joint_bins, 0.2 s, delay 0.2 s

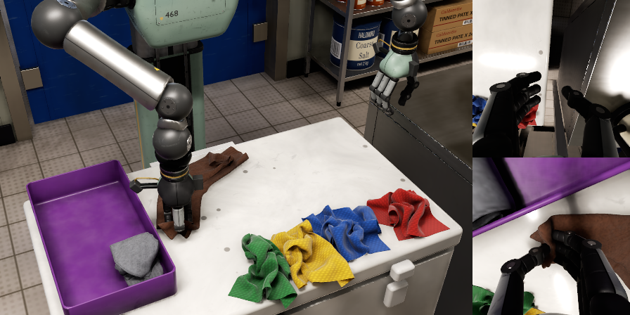R joints 104 29 -125 81 -65 19 -21, 600 -231 871, -4 1 -100, -95 29 4, 5, tips 0 -10 143, 23 10 145, 0 13 146, -23 8 145. L joints 128 46 -135 94 -73 24 41, 555 368 1002, 0 1 -100, 0 100 1, 34, tips 0 26 145, 23 -25 147, 0 -25 147, -23 -25 147. Torso joints 715. Base. Camera 1524 -527 1780, -72 34 -60, 43 90 0

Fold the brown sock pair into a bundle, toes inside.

131 129 130 130 125 129 130 0 128 128 128 128 128 128 128 128 128 128 128 128 128 128 128 128 128 128 128 68 128 128 128 128 128 128 128 128 128 128 128 128 128 128 128 128
